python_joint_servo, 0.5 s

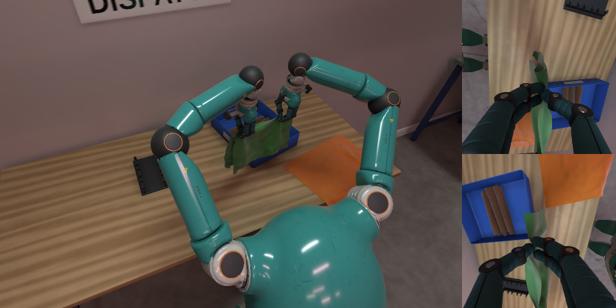R joints 145 68 -82 95 117 -102 -126, 476 -159 311, 15 1 -99, -98 -11 -15, 0, tips 0 -16 144, 12 -3 146, -12 -3 145. L joints 154 47 -89 86 -56 96 78, 453 18 314, 14 1 -99, 98 12 14, 0, tips 0 10 145, 12 -2 146, -12 -2 146. Torso joints 409. Base. Camera -212 340 977, 64 -27 -72, -38 -93 1
right.servo_j([2.535, 1.191, -1.440, 1.650, 2.046, -1.777, -2.201])
right.gripper.move(0.000)
right.move_thumb(0.000, -0.016, 0.144)
right.move_index(0.012, -0.003, 0.146)
right.move_middle(-0.012, -0.003, 0.145)
left.servo_j([2.693, 0.826, -1.562, 1.495, -0.976, 1.672, 1.353])
left.gripper.move(0.000)
left.move_thumb(0.000, 0.010, 0.145)
left.move_index(0.012, -0.002, 0.146)
left.move_middle(-0.012, -0.002, 0.146)
torso.move(0.409)
base.move(0.000, 0.000, 0.000)

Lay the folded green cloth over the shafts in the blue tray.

right.move_thumb(0.000, -0.011, 0.142)
right.move_index(0.012, -0.007, 0.144)
right.move_middle(-0.012, -0.004, 0.144)
left.move_thumb(0.000, 0.003, 0.142)
left.move_index(0.012, 0.003, 0.144)
left.move_middle(-0.012, 0.003, 0.144)
base.move(0.024, -0.078, 0.036)
